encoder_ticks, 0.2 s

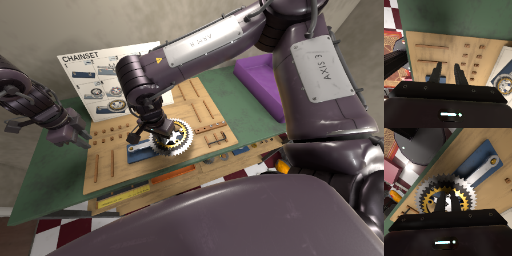R joints 117 12 -109 109 -69 20 47, 391 6 951, 0 0 -100, 65 76 0, 12. L joints 126 51 -125 108 -78 19 52, 464 269 970, 0 0 -100, 100 0 0, 30. Torso joints 689. Base. Camera 123 -22 1389, 53 -19 -83, -33 -94 0
3378,2184,813,3291,1257,2281,2586,12,3486,2630,627,3275,1157,2267,2639,30,689,0,0,2048

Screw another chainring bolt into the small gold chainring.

3374,2186,812,3290,1257,2279,2902,9,3486,2630,627,3276,1158,2266,2639,30,689,0,0,2048
